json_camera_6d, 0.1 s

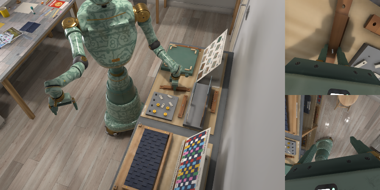R -441 87 1373, 6 61 79, -97 24 -11, 110. L 261 -61 1914, 6 62 78, -18 78 -60, 29. Base. Camera 1510, -6 -62 -79
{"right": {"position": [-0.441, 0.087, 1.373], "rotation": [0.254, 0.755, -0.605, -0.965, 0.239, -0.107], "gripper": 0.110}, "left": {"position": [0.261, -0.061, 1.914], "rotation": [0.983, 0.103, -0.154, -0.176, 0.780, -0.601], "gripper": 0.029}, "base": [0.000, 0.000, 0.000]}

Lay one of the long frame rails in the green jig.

{"right": {"position": [-0.441, 0.088, 1.373], "rotation": [0.254, 0.755, -0.605, -0.965, 0.239, -0.107], "gripper": 0.110}, "left": {"position": [0.260, -0.073, 1.901], "rotation": [0.983, 0.103, -0.155, -0.176, 0.779, -0.602], "gripper": 0.020}, "base": [0.000, 0.000, 0.000]}
